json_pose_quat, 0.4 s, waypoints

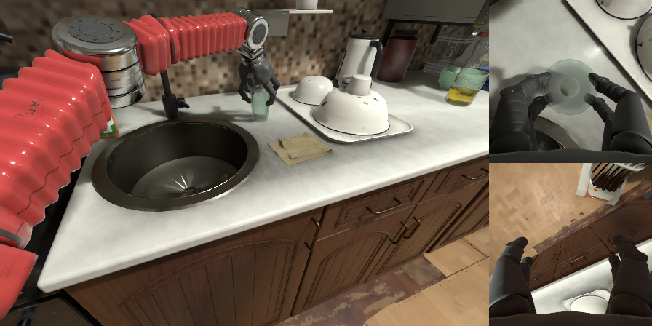R 461 -255 1062, 0 0 -100, -26 96 0, 126, tips 18 -74 147, 18 74 147, -18 74 147, -18 -74 146. L 833 281 940, 53 3 -85, 5 -100 0, 53, tips 19 33 146, 18 -36 146, -18 -32 146, -18 29 146. Camera 169 36 1183, 73 34 -59, 42 -91 0
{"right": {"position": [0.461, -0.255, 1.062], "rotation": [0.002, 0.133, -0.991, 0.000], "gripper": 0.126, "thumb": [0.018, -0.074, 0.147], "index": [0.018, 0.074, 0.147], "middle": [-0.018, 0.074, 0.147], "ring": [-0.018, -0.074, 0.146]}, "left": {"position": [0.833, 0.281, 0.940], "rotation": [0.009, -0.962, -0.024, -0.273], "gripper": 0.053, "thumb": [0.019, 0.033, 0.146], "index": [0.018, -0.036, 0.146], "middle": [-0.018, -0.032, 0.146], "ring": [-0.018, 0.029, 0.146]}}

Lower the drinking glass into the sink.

{"right": {"position": [0.461, -0.255, 1.061], "ring": [-0.018, -0.074, 0.147]}, "left": {"position": [0.803, 0.295, 0.977], "rotation": [0.020, -0.960, -0.067, -0.271], "gripper": 0.038, "thumb": [0.019, 0.017, 0.143], "index": [0.018, -0.012, 0.141], "middle": [-0.018, -0.009, 0.139], "ring": [-0.018, 0.008, 0.139]}}
